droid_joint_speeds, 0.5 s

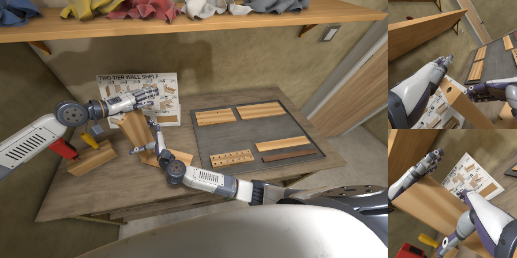R joints 16 13 -62 104 120 41 -15, 505 122 189, 49 87 -1, 87 -48 4, 96, tips 15 -31 112, 21 126 110, 4 125 113, -12 125 109, -29 121 89. L joints 58 53 -63 109 94 -31 -22, 557 83 258, 23 -44 -87, -42 76 -49, 30, tips 56 -103 75, 27 -144 97, 4 -153 102, -18 -145 97, -39 -122 87. Torso joints 798. Base. Head -14 52. Camera 127 -17 662, 59 -15 -79, -24 -97 0

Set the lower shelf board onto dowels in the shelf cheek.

[-0.04, 0.10, 0.01, 0.09, 0.00, -0.01, 0.01, 0.00, 0.001, 0.020, 0.012, 0.000, -0.028, 0.018, 0.000, -0.024, 0.019, 0.000, -0.027, 0.020, 0.003, -0.025, 0.023, 0.03, 0.01, 0.03, 0.03, 0.00, -0.02, 0.04, 0.69, -0.004, -0.002, -0.001, 0.000, 0.000, 0.000, 0.000, 0.000, 0.000, 0.000, 0.000, 0.000, 0.000, 0.000, 0.000, 0.002, 0.000, 0.000, 0.000, 0.00, 0.00]
